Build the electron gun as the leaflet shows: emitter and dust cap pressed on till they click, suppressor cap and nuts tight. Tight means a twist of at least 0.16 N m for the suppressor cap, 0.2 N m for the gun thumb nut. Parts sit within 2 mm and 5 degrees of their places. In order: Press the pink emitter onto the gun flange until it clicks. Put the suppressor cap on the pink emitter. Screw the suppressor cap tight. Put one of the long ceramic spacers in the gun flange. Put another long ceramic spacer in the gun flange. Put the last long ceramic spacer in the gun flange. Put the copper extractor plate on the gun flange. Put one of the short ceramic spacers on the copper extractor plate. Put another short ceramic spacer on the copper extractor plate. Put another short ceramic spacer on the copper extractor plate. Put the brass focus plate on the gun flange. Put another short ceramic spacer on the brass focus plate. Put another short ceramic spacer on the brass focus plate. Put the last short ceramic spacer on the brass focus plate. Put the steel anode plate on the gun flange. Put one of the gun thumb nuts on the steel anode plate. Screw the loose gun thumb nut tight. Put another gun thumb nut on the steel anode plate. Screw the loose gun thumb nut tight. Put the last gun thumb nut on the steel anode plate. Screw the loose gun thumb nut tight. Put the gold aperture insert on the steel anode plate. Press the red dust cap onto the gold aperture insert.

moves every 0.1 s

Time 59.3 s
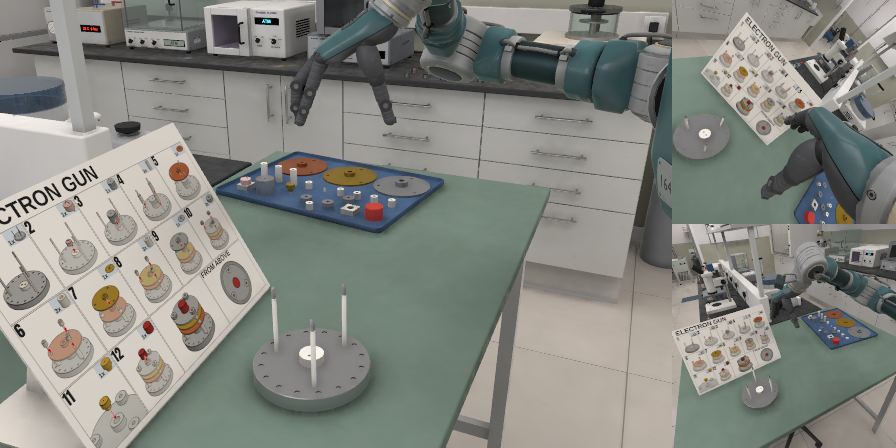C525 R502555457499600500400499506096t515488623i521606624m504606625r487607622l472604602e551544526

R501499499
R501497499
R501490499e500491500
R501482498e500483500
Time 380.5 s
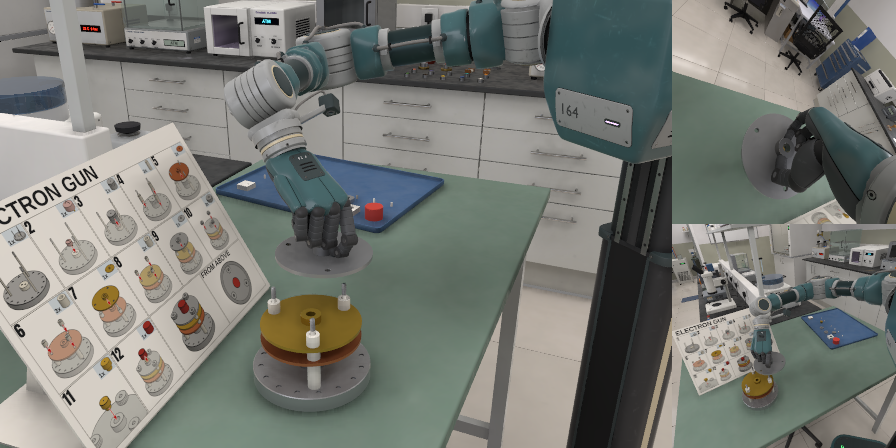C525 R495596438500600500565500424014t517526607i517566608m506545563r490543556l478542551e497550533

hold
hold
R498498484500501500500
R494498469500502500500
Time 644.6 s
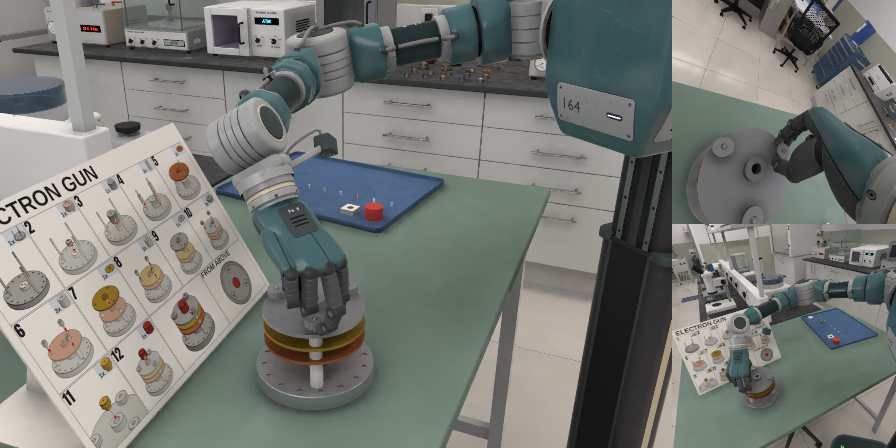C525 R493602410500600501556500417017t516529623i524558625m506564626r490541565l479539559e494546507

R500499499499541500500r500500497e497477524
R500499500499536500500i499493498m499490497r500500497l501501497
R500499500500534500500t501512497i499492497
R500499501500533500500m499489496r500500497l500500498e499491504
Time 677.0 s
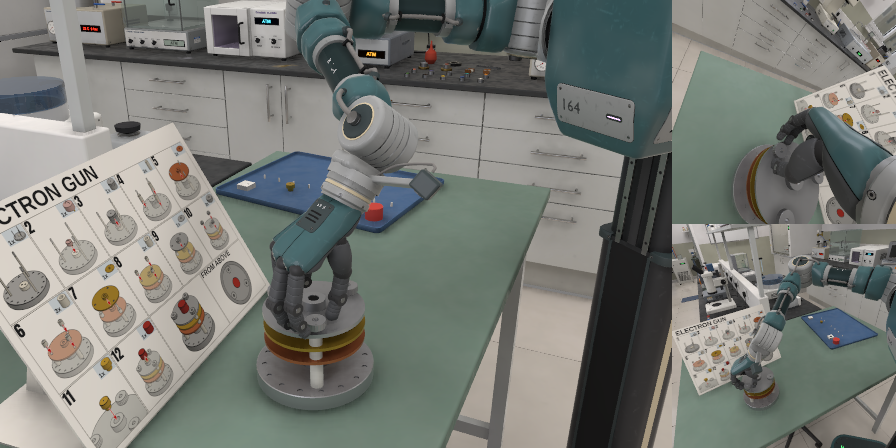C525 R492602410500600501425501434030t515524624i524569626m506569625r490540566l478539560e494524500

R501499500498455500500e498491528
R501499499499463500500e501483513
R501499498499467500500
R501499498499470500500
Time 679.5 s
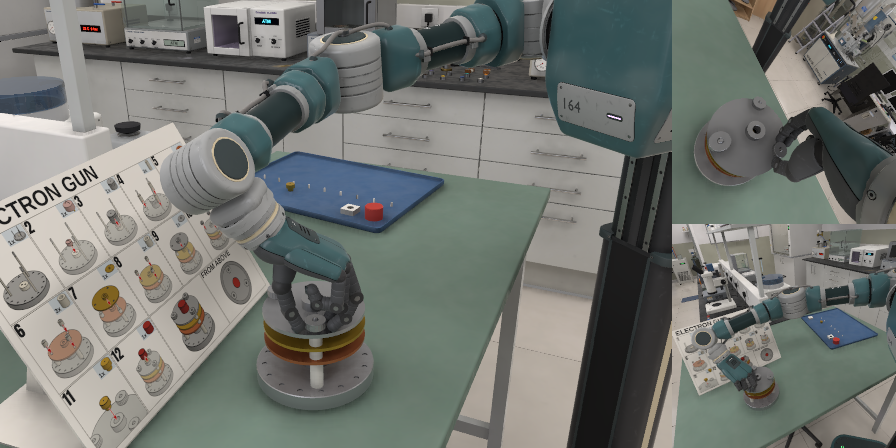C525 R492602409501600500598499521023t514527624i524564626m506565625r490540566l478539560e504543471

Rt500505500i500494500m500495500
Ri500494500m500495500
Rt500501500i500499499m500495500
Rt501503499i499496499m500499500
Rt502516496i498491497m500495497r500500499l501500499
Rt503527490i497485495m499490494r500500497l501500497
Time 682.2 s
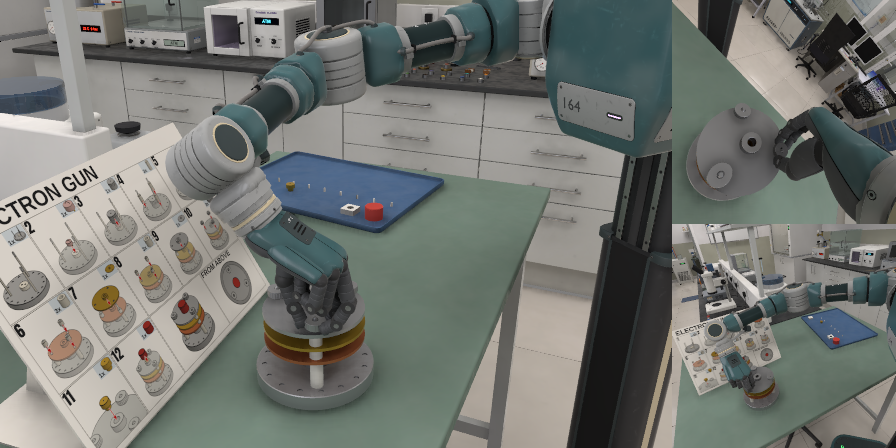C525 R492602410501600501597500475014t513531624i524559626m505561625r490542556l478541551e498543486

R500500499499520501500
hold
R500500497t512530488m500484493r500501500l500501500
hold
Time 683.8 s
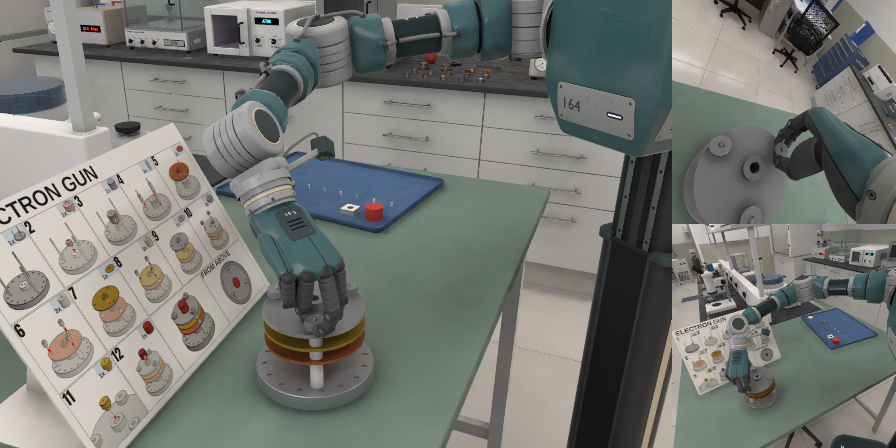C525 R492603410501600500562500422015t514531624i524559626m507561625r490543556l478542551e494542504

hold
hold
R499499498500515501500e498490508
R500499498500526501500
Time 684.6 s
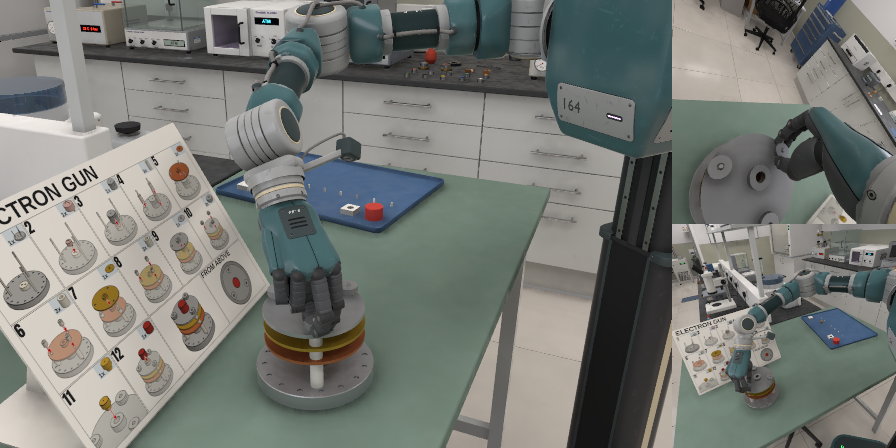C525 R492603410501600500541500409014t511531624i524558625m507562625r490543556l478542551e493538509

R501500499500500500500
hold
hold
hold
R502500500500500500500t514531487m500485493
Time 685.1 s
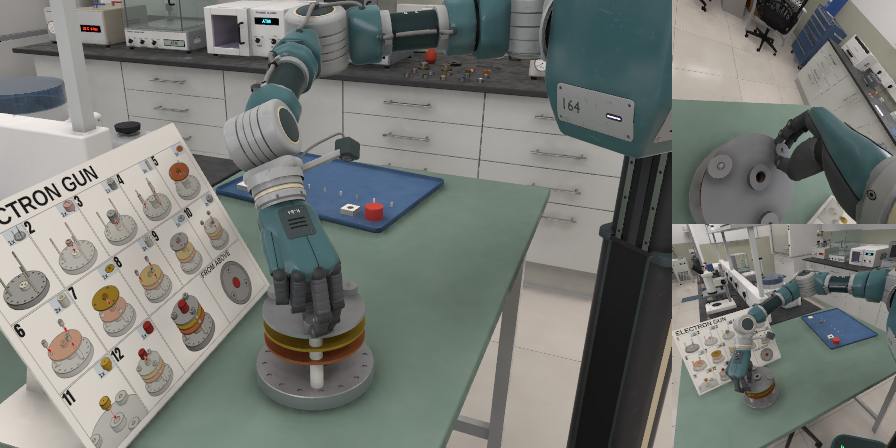C525 R492603410501600500542500409014t512531624i524558625m505561625r490543556l478542551e493538509

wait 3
Rt514529488
Rt507515496i499492497m500493497
Rt499500500i500501500m500499500
Rt500499500m500501500
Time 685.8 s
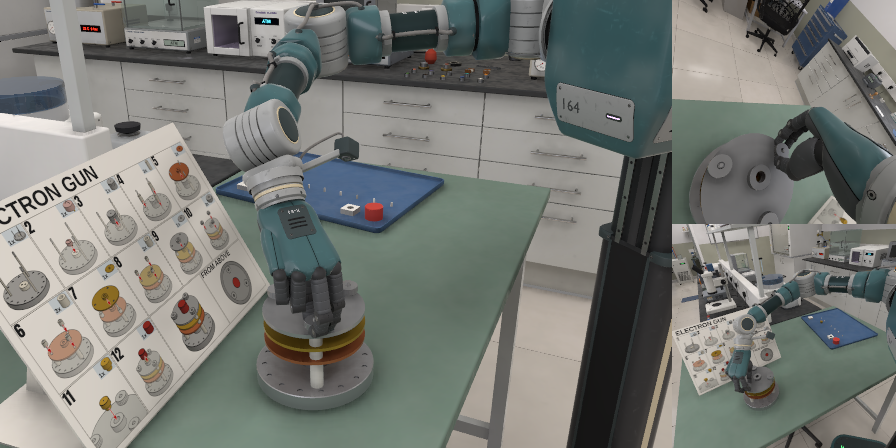C525 R492603410502600500542500409016t512530624i524559625m505562625r490543556l478542551e493538509

R501500499t500499500i499502500m500502500
Rt501498500i499502500m500502500
Rt501497500i500503500m500503500
Rt503493500i500511500m500508500r500500503l500499501
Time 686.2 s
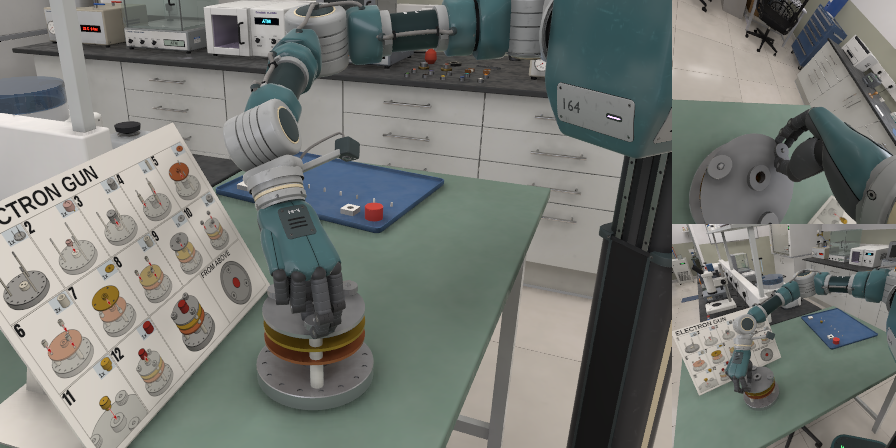C525 R492603410502600500542500409021t511528624i523562626m505565625r490543556l478542551e493538509

Rt504493500i500512499m501507500r500499504l501498505
Rt505493500i500508499m501504500r500498507l500498504
Ri500501500r500499504l501498506
Rt503498500r500500503
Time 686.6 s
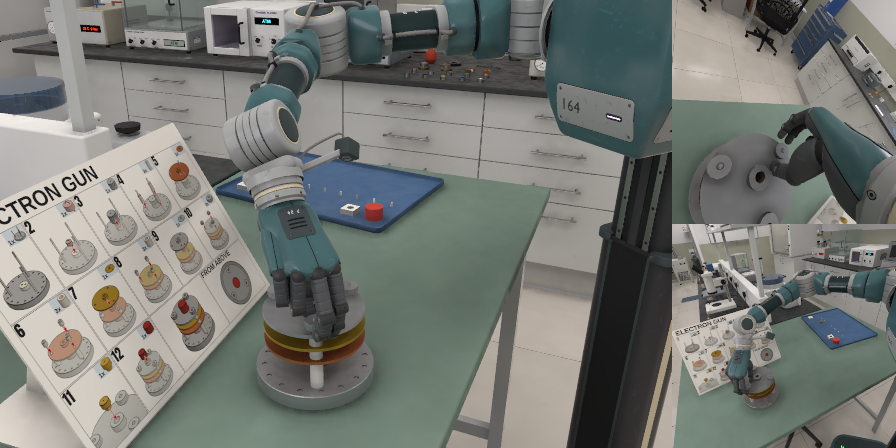C525 R492603410502600500542500409036t516521624i524572625m506571625r490541562l478540555e493538509

Rr500500502l501499504
Rt501500501
Rt500501501r500500502
Rt500502501r500499501
R501492500500502501500t499502500r500499501
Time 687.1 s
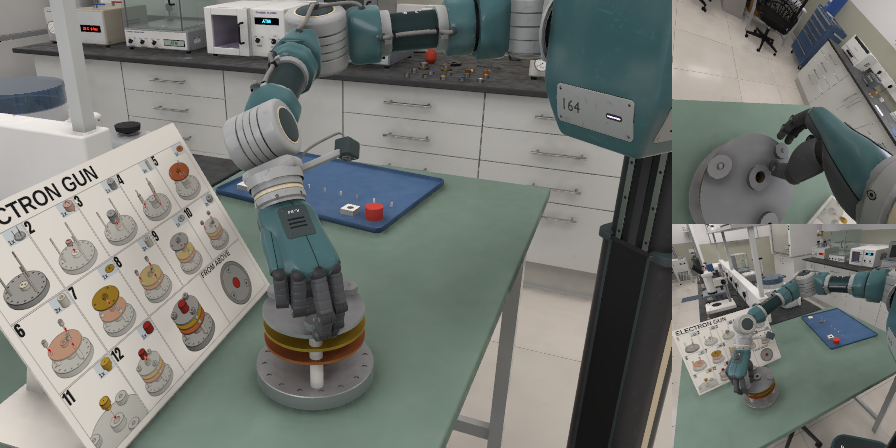C525 R492603410502600500542500409035t517521625i524571626m506571625r490541565l479539559e493538509

R500481499500502502500t499503500r500499501
R499475498
R501476499t499501500
R501484500
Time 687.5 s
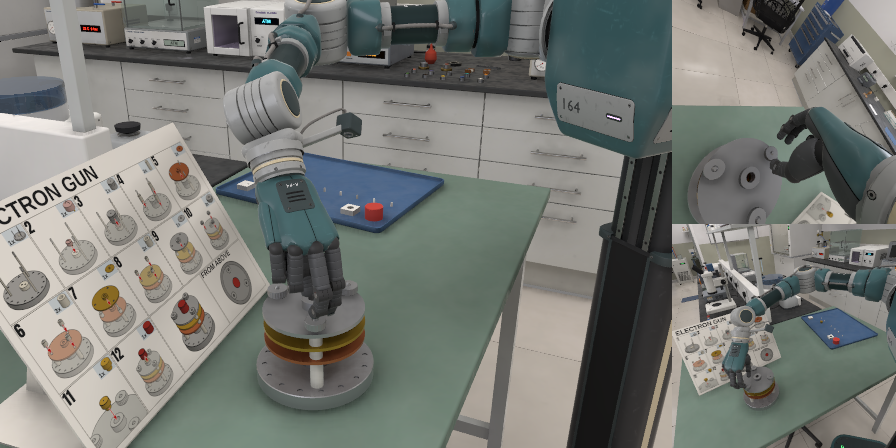C525 R492594410500600500540500408033t516523625i524571626m506571625r490540566l479539559e493533510

R501493500
hold
hold
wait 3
Rt499496500i499506501m500495498
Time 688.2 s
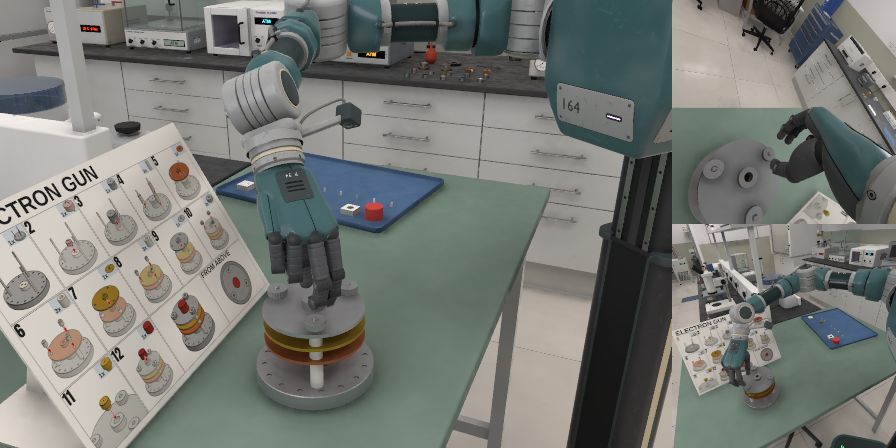C525 R492592410500600500540500408033t515523625i524571626m506571625r490540566l479539559e493532510

Rt499484501i497518502m499483486
Rt499473500i494528500m499473465
Rt500470498i493527497m500480461
Rt501478497i495518496m501491466
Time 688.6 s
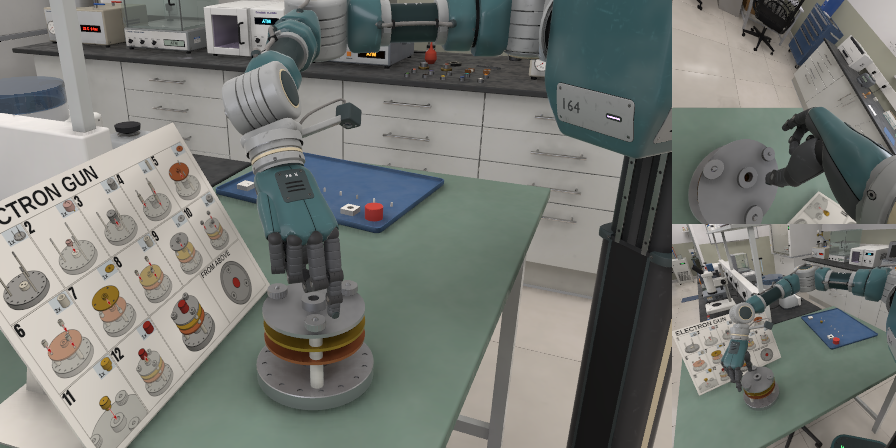C525 R492592410500600500540500408057t514499625i518597626m505545593r490540566l479539559e493532510

Rm501498484
Ri499503499m501498493
Ri499501500m500500496
hold
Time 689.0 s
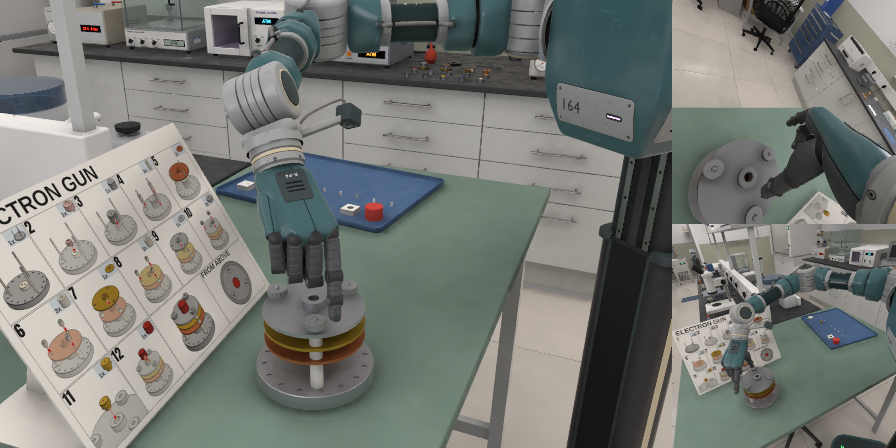C525 R492592410500600500540500408072t515488623i516606624m506543576r490540566l479539559e493532510

R501500502t500510502i500489502m500501498
R501499507500501500500t500516502i500488502
R500499516t500516499i500489501
R499499528t500511495i500490495
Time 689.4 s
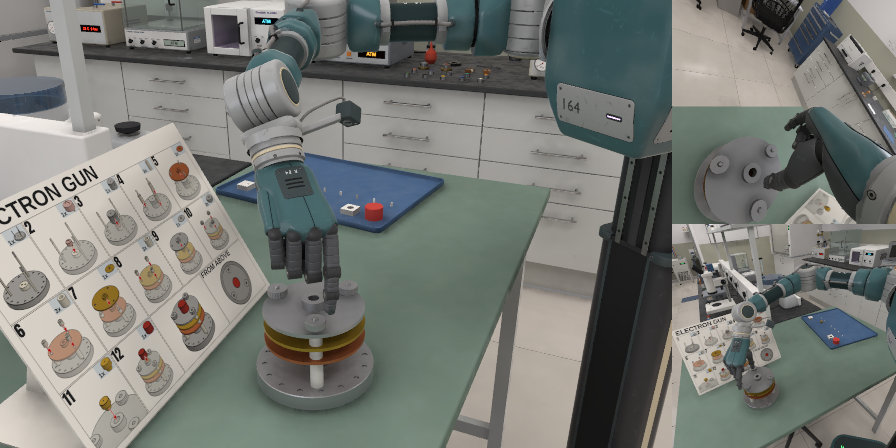C525 R491592413500600500539500408052t515502625i515594626m506544574r490540566l479539559e493532514

R497500539500501500500t500509488i500489489
R496500548500502500500t500510484i500488483
R496500553t501510487i501490487
R496500554500501500500t501512492i501490492
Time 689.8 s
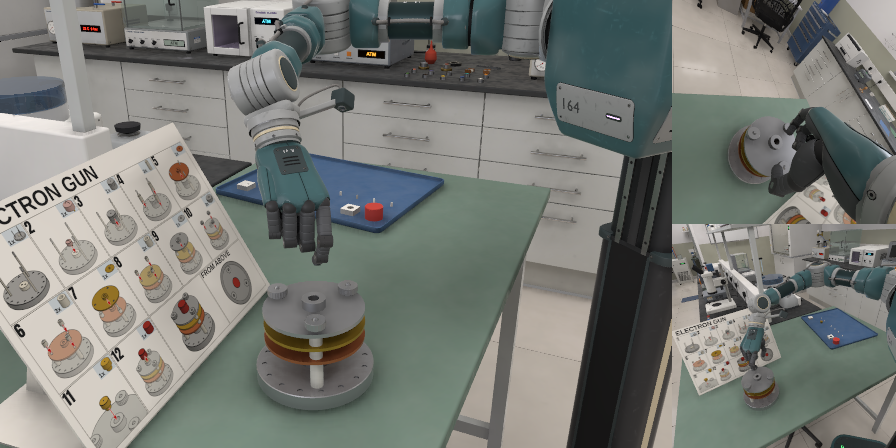C525 R489592434500600500537500407032t516515609i516579610m506544574r490540566l479539559e496534534

R496500553500501500500t501509498i501493499e516500548
R496500553501502500500t500505498i501495498m500500499e518499545
R496499553t500498500i500499500m500499500e521502543
R495499553501501500500t500500499i500497500m500499500e524502543
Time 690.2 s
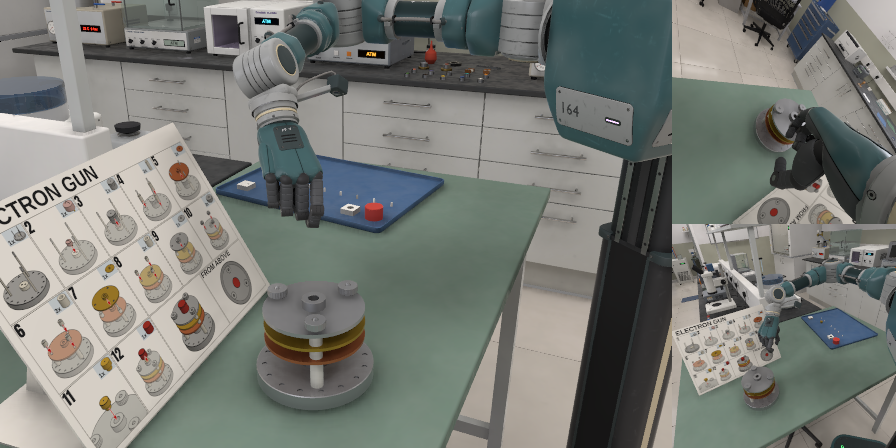C525 R487592457500600500535500406020t517522606i517571607m506544574r490540566l479539559e505534555

R495499553501502500500t500501500m500500501e527502539
R496500554t500503500e528502537
R496500554501501500500t500503499i501496498m500501500e529501534
R495500554501501500500t501510498i502490496m500500497r500500498l500501498e530500531
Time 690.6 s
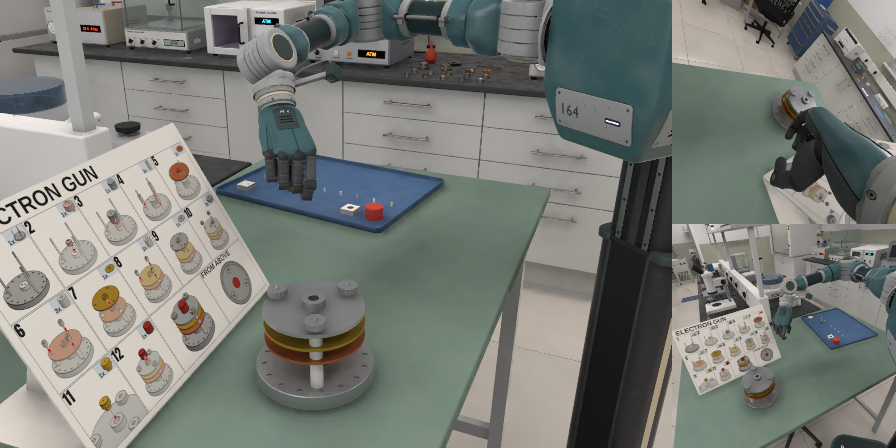C525 R485592481499600500533500406018t517524606i517569608m506544575r490540566l479539559e517535571

R495499553500502500500t500501500i500499500m500500499r500500501l500501500
R496500553i499503501l500500501
R496500554501501500500t500496501m500500502
R495500554501502500500m500500501
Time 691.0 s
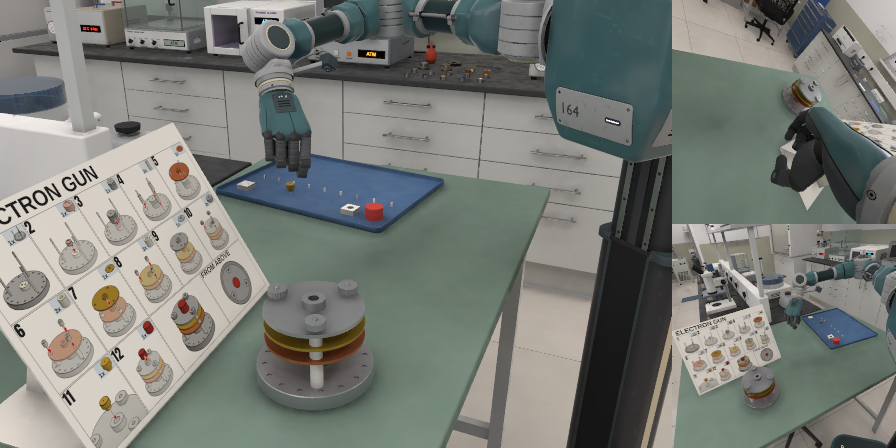C525 R482592505499600499531499405015t517525606i517568607m506543574r490540566l479539560e531535582

R495499553501502500500
R496499553
R496500553501501499500
R496500554501502500500
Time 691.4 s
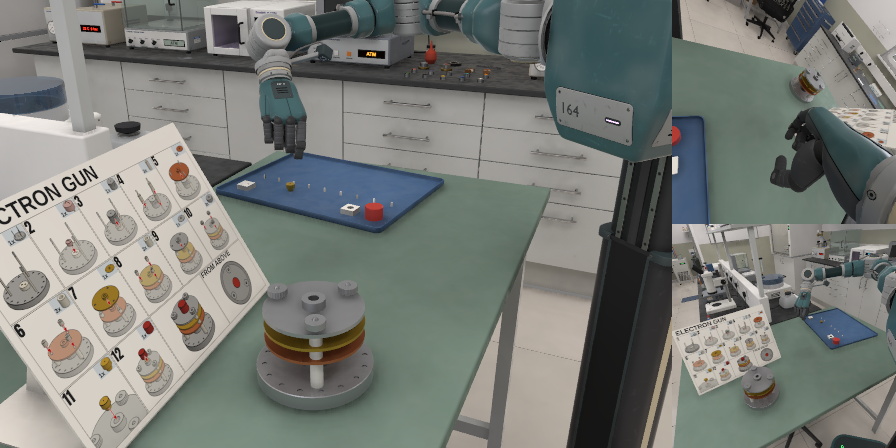C525 R480592529500600499529499404016t517525606i517569607m506543574r490540567l479539560e541534588

R495499554501502500500
R496499554e510502505
R496500553501501500500e507503503
R495501553501502500500e504502502
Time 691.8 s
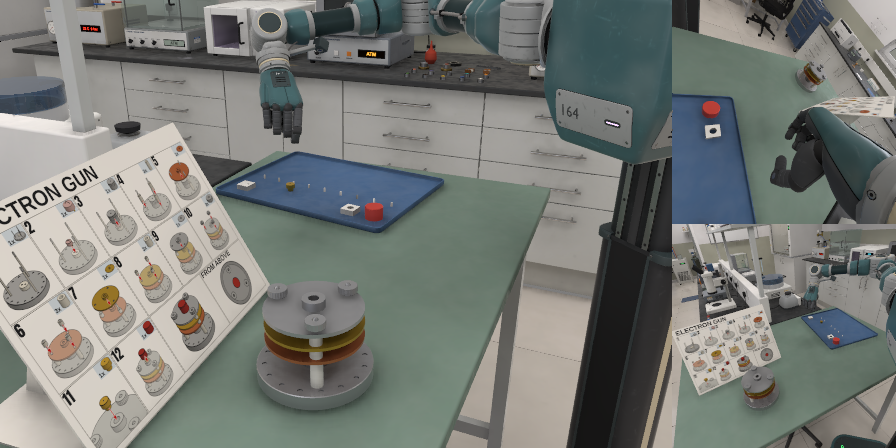C525 R478592553500600500526500404016t517525606i517569607m506543574r490540567l479539560e547535591

R495504552501503500500
R496510552
R497518549501501500500
R497529542
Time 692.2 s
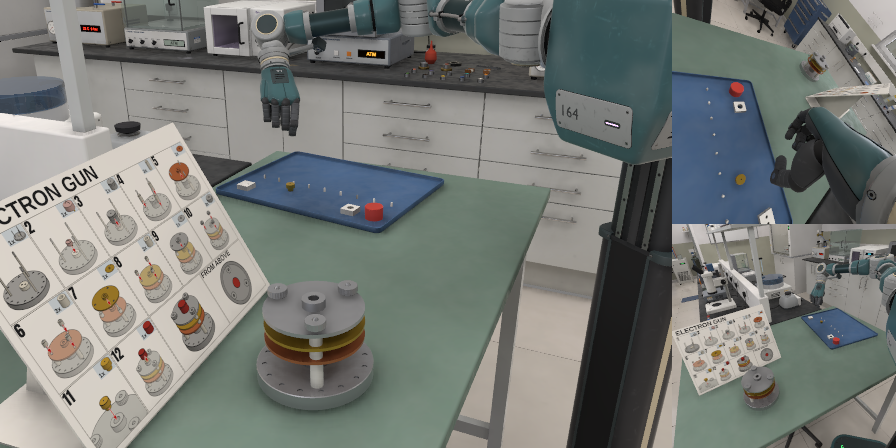C525 R476597576500600499523499403016t517525606i517569607m506543574r490540567l479539560e545535590

R497538531
R499545516
R500542506e478505488
R501532501e482505490
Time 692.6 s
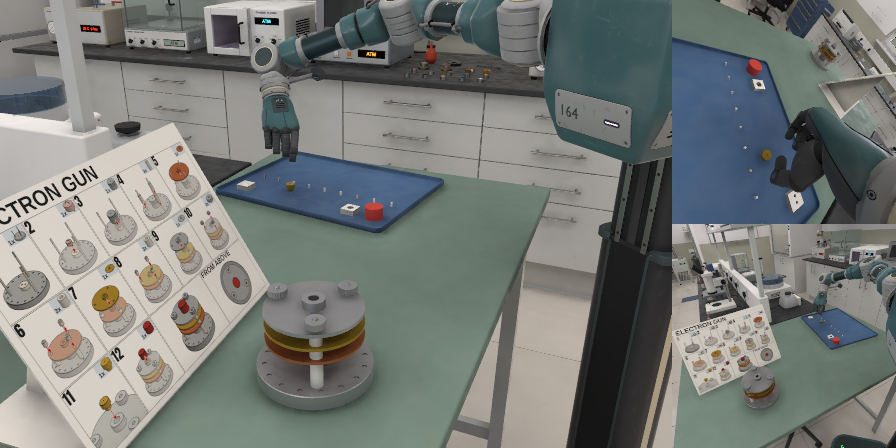C525 R474615586500600499523499403016t517525606i517569607m506543574r490540567l479539560e537537586

R502520499e487505493
R502508499e493503496
hold
hold
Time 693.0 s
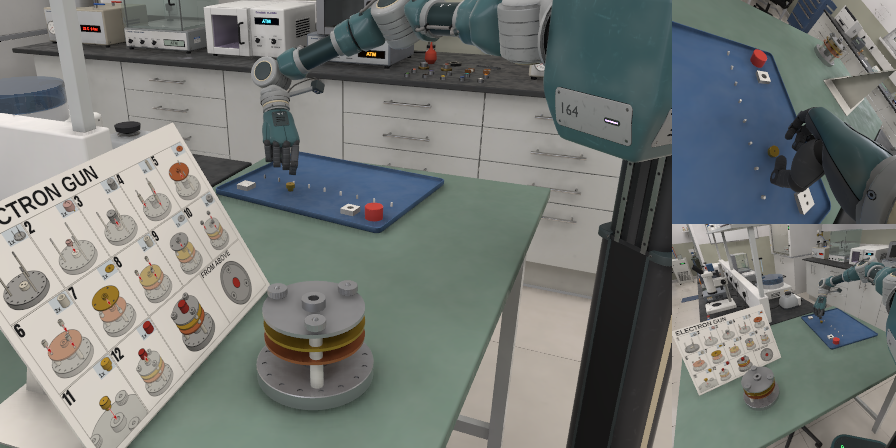C525 R474621586500600500523500403016t517525606i517569607m506543574r490540567l479539560e534538584

hold
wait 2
R502498498
R502498497
hold
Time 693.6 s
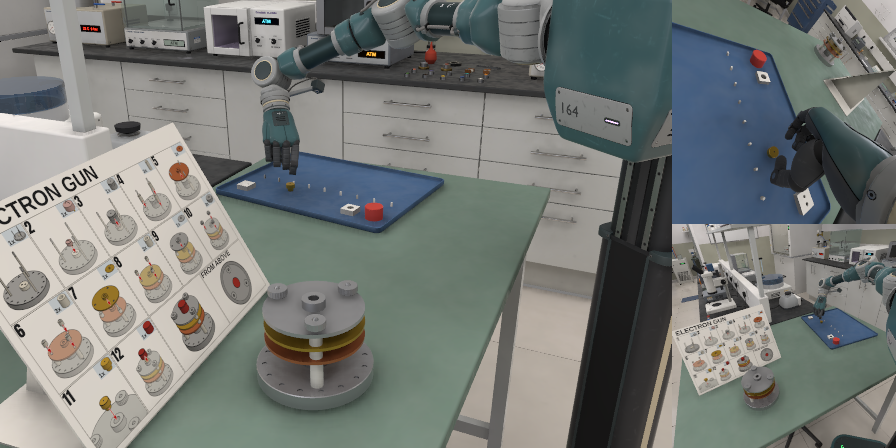C525 R474620585500600500523500403016t517525606i517569607m506543574r490540567l479539560e534538584

hold
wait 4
R502505499
R502511499
R502515500
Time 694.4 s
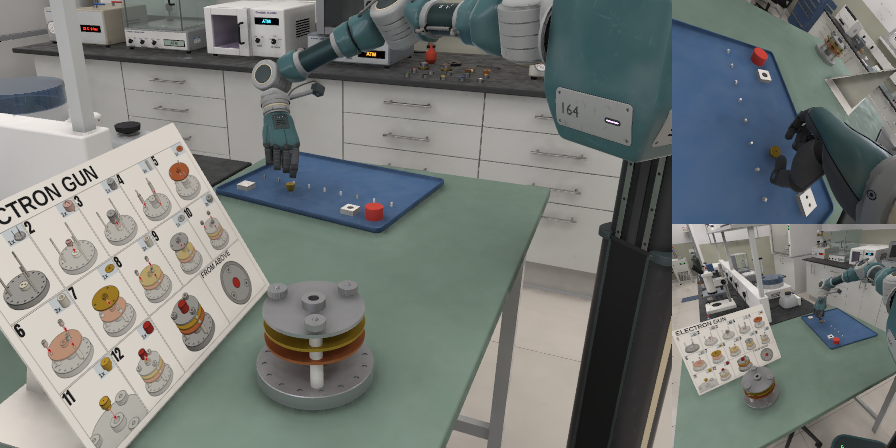C525 R474623585500600500523500403016t517525606i517569607m506543574r490540567l479539560e533539584

R502515499
R502513499
R502510500
R502506499
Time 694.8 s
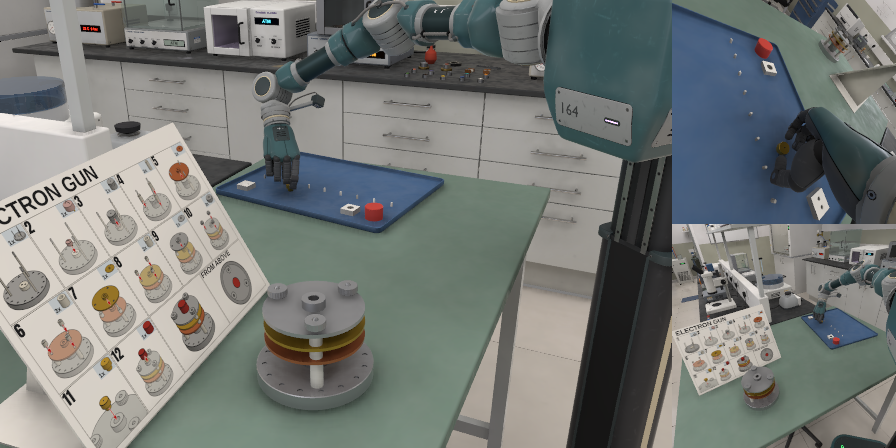C525 R474629585500600500523500403016t517525606i517569607m506543574r490540567l479539560e530541581

R502501499
hold
hold
Rt500502500i500498500
Rt500505500i500495500
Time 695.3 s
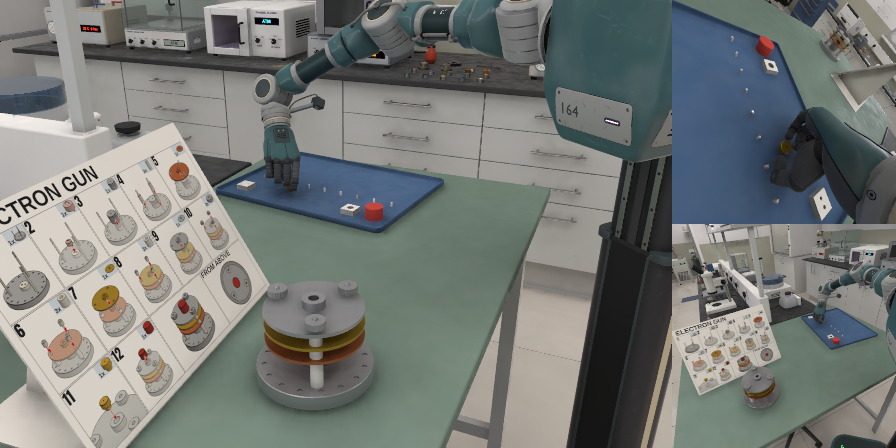C525 R474630586500600500523500403015t517526606i517568607m506543574r490540567l479539560e530541581

hold
Ri500495500
Ri500495500
Rt500501500
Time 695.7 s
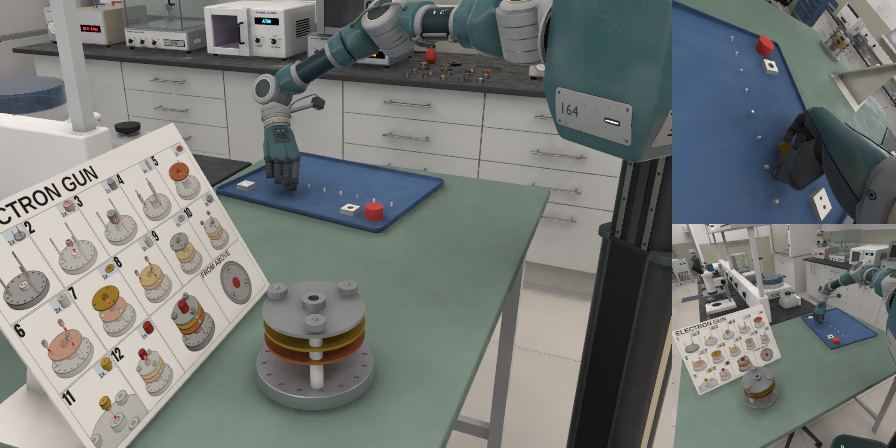C525 R474630585500600500523500403008t517530606i518562608m506543574r490540567l479539560e530541581

Rt500502500i500495500
Rt500499500i500499500r500500499
Rt501502499i501497498m500500498r500500498l500500498
Rt501504498i501496497m500500497r500500497l501500497
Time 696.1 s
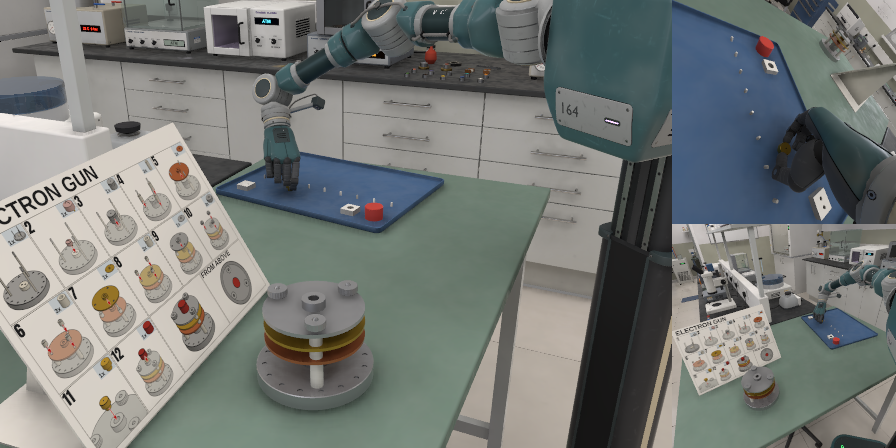C525 R474630586500600500523500403007t518530606i518561608m506543573r490540565l479539559e530541581

Rm500500497r500500497
Rt500505498i501494498m500500497r500500497l501501497
Rt500503499i501495499m500500497r500500497
Rt499502499i500496499m500500497r500500497l500500498
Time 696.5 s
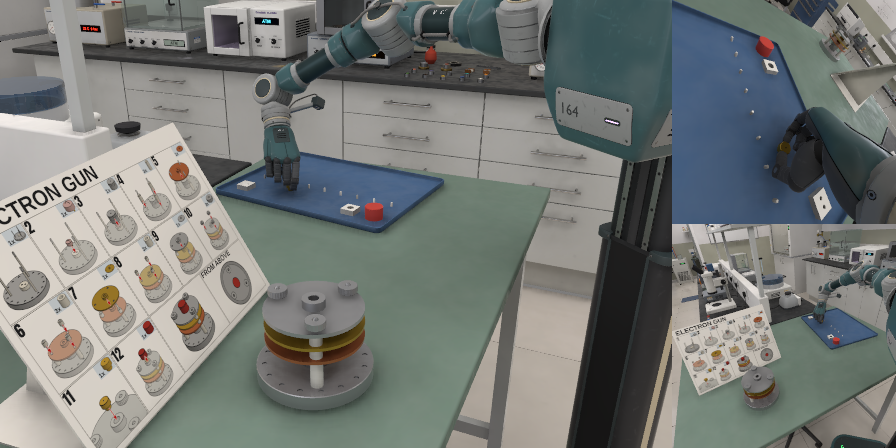C525 R474630586500600500523500403006t518531606i518561608m506543569r491540562l479540556e530541581

Rm500500497r500500497l500500498
R502498499r499501498
R502490498i501496498m500501499l500501499
R502480498
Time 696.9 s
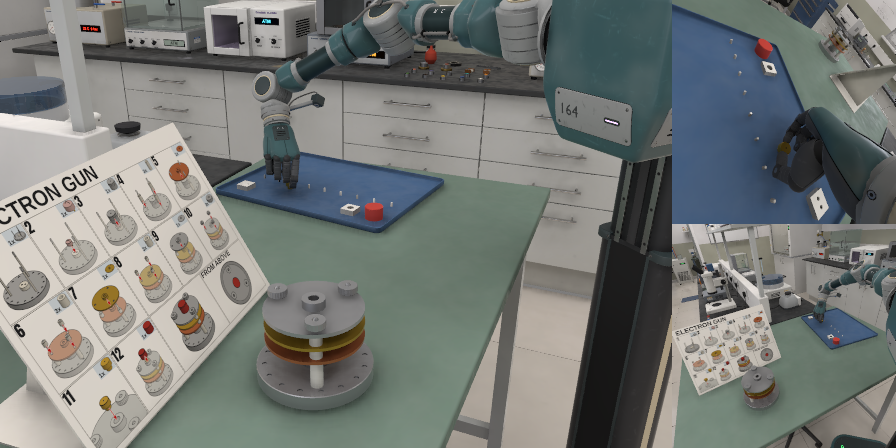C525 R474627585500600500523500403007t517531606i518561608m506544567r490541559l479540554e531541582

R502467499
R502456498
R503450493
R504450486
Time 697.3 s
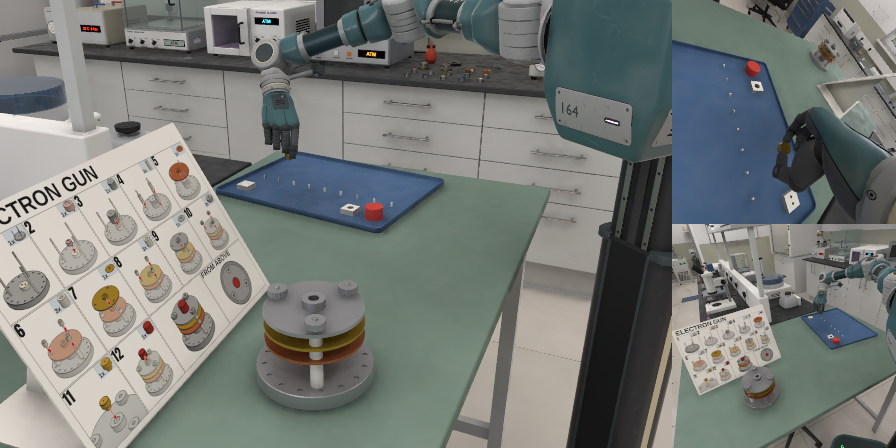C525 R475608584500600500523500403007t517531606i518561608m506544567r490541559l479540554e539536587

R506457474500501500500i501495497m500500499r500501499
R509467462499502500500t501503498i501494497m500500498l500501499
R510479453499504500500r500501498l500501498
R510489448500504499500t500503498m500500498r500501498
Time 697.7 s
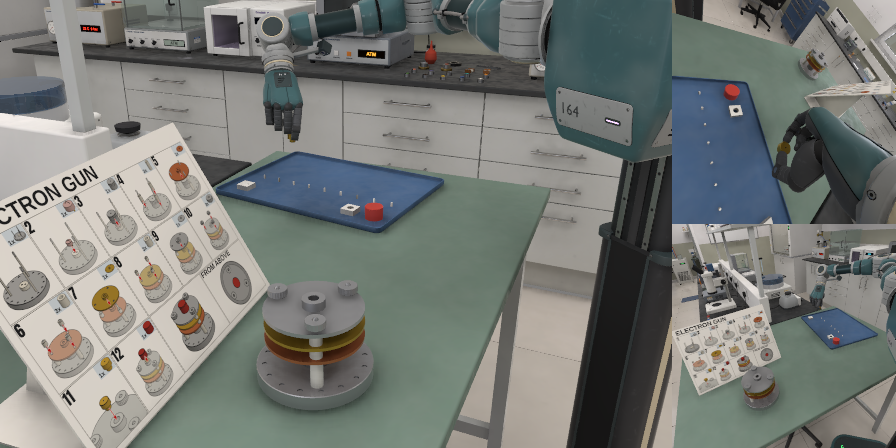C525 R478596567499600501519501402007t518531606i518561608m506544565r490542558l478541553e549534591

R511495446499504499500t500504498e507501504
R510498446499504500500i501493497m500501498r500501499l500500499e505502503
R511499447499504500500t500505497i501492496r500501499e501501500
R511500447499503500500e497500499
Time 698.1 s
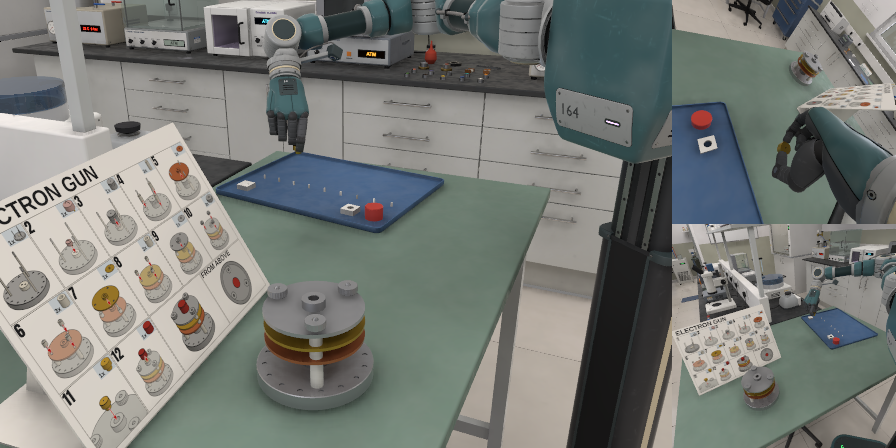C525 R482595543500600501514501401007t518531606i518561608m506545563r490543557l478541551e551534592

R511500446499503500500e493500498
R510500446499503500500e490500496
R510500447499503500500e487500495
R510500446499503500500e483501493
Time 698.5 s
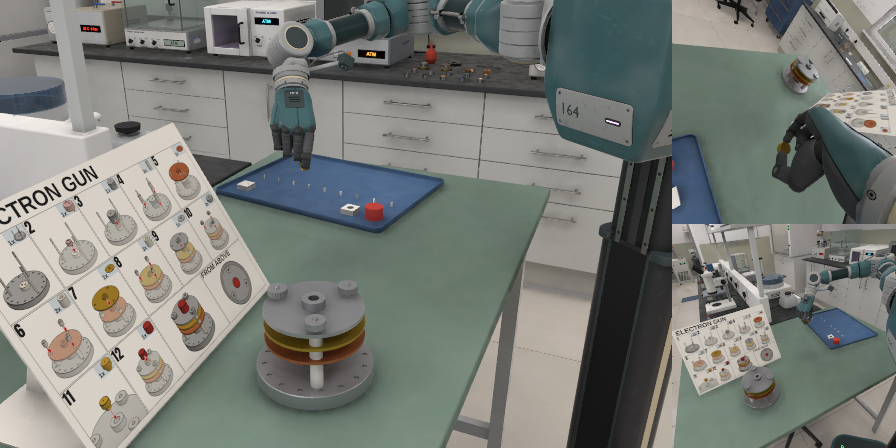C525 R486596520500600500509500400007t518531606i518561608m506545563r490543556l478541551e546534590

R509499446499504501500
R508499446500504501500
R507499446500503500500
R506499446499503500500
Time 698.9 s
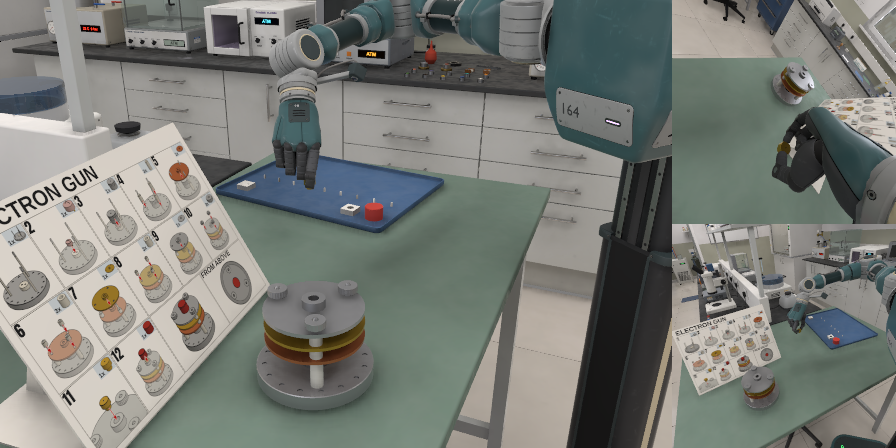C525 R488596496500600501504501400007t518531606i518561608m506545563r490543556l478541551e535535585

R505499446499503500500
R505499446499503500500e466500475
R504499446499504500500e466499471
R504499446500504501500e466498467
